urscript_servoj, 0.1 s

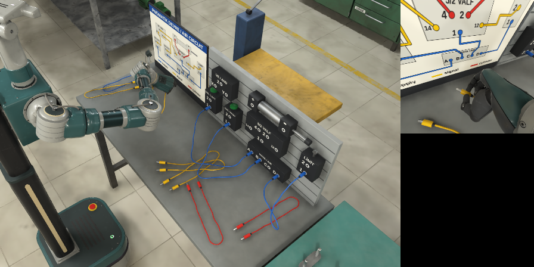R joints 69 10 -88 77 29 -74 128, 657 98 63, 26 41 -88, 74 -66 -9, 0, tips 18 36 106, 18 56 108, 7 45 62, -10 43 56, -22 42 51. Torso joints 680. Base. Camera -72 -1115 1277, 41 53 -74, 79 -61 0
servoj([1.2098, 0.1780, -1.5441, 1.3387, 0.5129, -1.2983, 2.2391])
rq_move(255)
set_thumb([0.018, 0.036, 0.106])
set_index([0.018, 0.056, 0.108])
set_middle([0.007, 0.045, 0.062])
set_ring([-0.010, 0.043, 0.056])
set_little([-0.022, 0.042, 0.051])
set_torso([0.680])
set_base([0.000, 0.000, 0.0000])

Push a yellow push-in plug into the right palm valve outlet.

servoj([1.2021, 0.2957, -1.4930, 1.4987, 0.5396, -1.4643, 2.3654])
set_thumb([0.020, 0.054, 0.095])
set_index([0.023, 0.038, 0.095])
set_little([-0.021, 0.041, 0.051])
set_base([0.000, 0.000, 0.0001])
